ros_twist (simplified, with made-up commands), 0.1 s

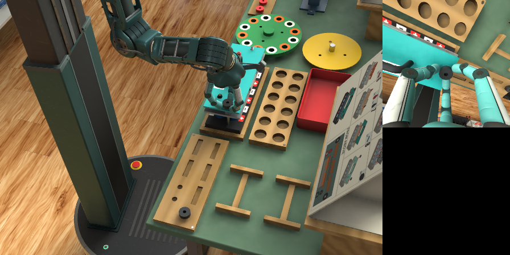R 363 -42 119, 0 1 -100, -22 -98 -1, 28, tips 0 -23 152, 20 11 152, -18 10 152. Base. Camera 563 -1014 1114, -21 64 -74, 97 22 -8

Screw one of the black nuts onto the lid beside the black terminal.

twist: {linear: {x: 0.004, y: 0.001, z: 0.000}, angular: {x: -0.02, y: 0.01, z: -1.94}}
gripper: {position: 0.026}
thumb: {thumb_x: 0.000, thumb_y: 0.000, thumb_z: 0.000}
index: {index_x: -0.021, index_y: -0.013, index_z: -0.005}
middle: {middle_x: 0.000, middle_y: 0.000, middle_z: 0.000}
cmd_vel: {linear: {x: 0.000, y: 0.000}, angular: {z: 0.00}}
